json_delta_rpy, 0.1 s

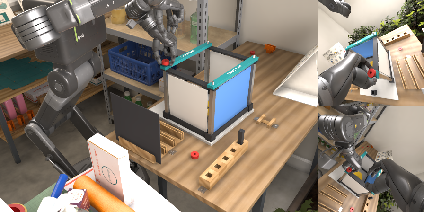R 470 -78 1226, 3 9 -100, 17 98 10, 23, tips 15 28 125, 24 66 126, 7 66 126, -10 40 66, -22 39 59. L 417 4 1068, -1 -1 -100, -100 -10 1, 15, tips 14 -25 124, 15 -68 126, 7 -43 74, -10 -41 66, -21 -39 59. Base. Camera 918 -1007 1629, -39 73 -56, 90 44 -5

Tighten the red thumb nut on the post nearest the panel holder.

{"right": {"position": {"x": -0.1, "y": 0.9, "z": 0.1}}, "left": {"position": {"x": 0.0, "y": 0.4, "z": 0.3}, "rotation": {"roll": 0.0, "pitch": 0.0, "yaw": -10.5}, "grip": 0.00, "thumb": {"thumb_x": 0.5, "thumb_y": -3.3, "thumb_z": -0.9}, "index": {"index_x": 0.5, "index_y": 3.6, "index_z": -0.9}, "middle": {"middle_x": 0.3, "middle_y": -0.3, "middle_z": -1.7}, "ring": {"ring_x": 0.1, "ring_y": 0.0, "ring_z": -1.5}, "little": {"little_x": -0.4, "little_y": 0.0, "little_z": -2.0}}}
